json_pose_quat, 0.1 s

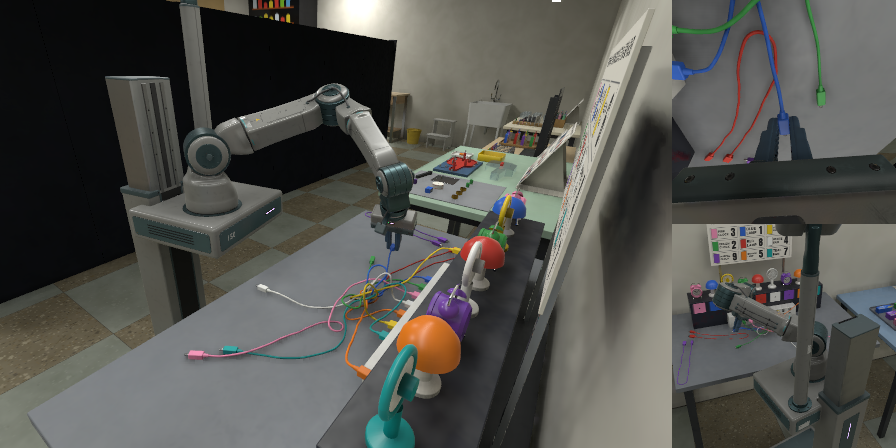R 585 96 81, 1 36 -93, -100 1 -1, 12. Camera 729 -751 526, -32 85 -42, 93 37 4
{"arm": {"position": [0.585, 0.096, 0.081], "rotation": [0.133, -0.691, 0.699, 0.127], "gripper": 0.012}}

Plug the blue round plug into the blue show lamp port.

{"arm": {"position": [0.600, 0.104, 0.123], "rotation": [0.155, -0.572, 0.798, 0.107], "gripper": 0.000}}
